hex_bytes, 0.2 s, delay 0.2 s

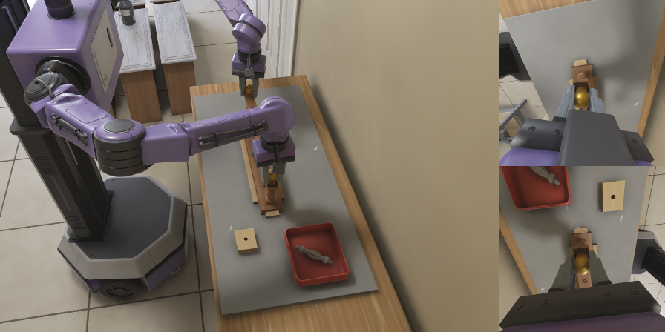R 57 847 709, 0 100 0, -97 0 -25, 28. L -1 848 1055, 0 100 0, 99 0 -17, 28. Base. Camera 988, 0 75 66, 100 0 0

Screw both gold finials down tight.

8078008017FF806AC7FFF7FD7F48027EC80AACFFFF800800800
